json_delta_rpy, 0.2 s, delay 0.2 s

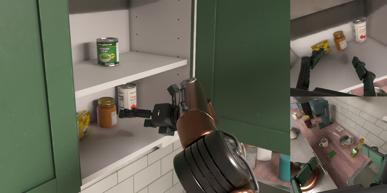R 527 -340 1393, 37 69 -63, 93 -28 24, 138. L 728 171 1613, 95 12 -28, -3 -87 -49, 96. Camera -162 792 2026, 77 -57 -30, -60 -80 -2

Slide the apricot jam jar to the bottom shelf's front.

{"left": {"position": {"x": 24.5, "y": -3.6, "z": -5.4}, "rotation": {"roll": -5.7, "pitch": -2.9, "yaw": 5.0}}}
